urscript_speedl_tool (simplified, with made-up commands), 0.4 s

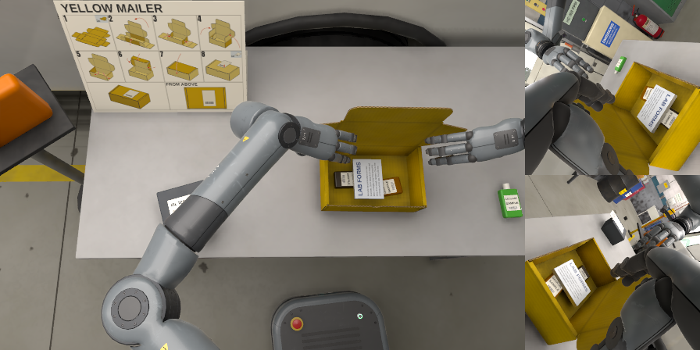R 435 821 271, -25 93 27, -94 -17 -29, 96, tips 17 -13 122, 29 106 123, 6 107 125, -18 107 121. L 139 820 273, 26 93 28, -94 18 28, 96, tips 17 13 122, 29 -105 124, 6 -107 124, -18 -107 121. Base. Camera 1014, 1 97 25, 100 -1 0

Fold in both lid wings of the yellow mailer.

right: speedl(in_tool([-0.026, -0.012, 0.007, -0.08, 0.04, -0.23]), a=5)
right: rq_move(0)
right: set_thumb([0.000, 0.000, 0.000])
right: set_index([0.000, 0.000, 0.000])
right: set_middle([0.000, 0.000, 0.000])
right: set_ring([0.000, 0.000, 0.000])
left: speedl(in_tool([-0.026, 0.014, 0.006, 0.08, 0.02, 0.24]), a=5)
left: rq_move(0)
left: set_thumb([0.000, 0.000, 0.000])
left: set_index([0.000, 0.000, 0.000])
left: set_middle([0.000, 0.000, 0.000])
left: set_ring([0.000, 0.000, 0.000])
set_base([0.000, 0.000, 0.000])
